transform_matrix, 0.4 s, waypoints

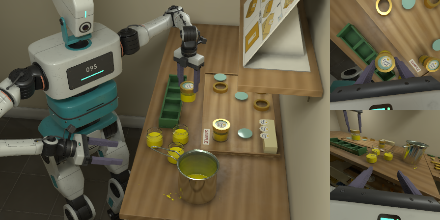R 339 -41 69, 41 84 -34, 90 -44 1, 92. L 254 405 137, 1 0 -100, 98 20 1, 70. Base. Camera 1469 -715 1290, -61 50 -61, 64 77 -1
right matrix: 0.147 0.898 0.415 0.339 0.311 -0.440 0.843 -0.041 0.939 0.005 -0.344 0.069; gripper: 0.092
left matrix: -0.200 0.980 0.007 0.254 0.980 0.200 0.004 0.405 0.002 0.007 -1.000 0.137; gripper: 0.070
base: 0.000 0.000 0.000

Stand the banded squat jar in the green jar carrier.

right matrix: 0.147 0.898 0.415 0.339 0.311 -0.440 0.843 -0.041 0.939 0.005 -0.343 0.069
left matrix: -0.200 0.980 0.007 0.254 0.980 0.200 0.004 0.404 0.002 0.007 -1.000 0.138; gripper: 0.061
base: 0.000 0.000 0.025
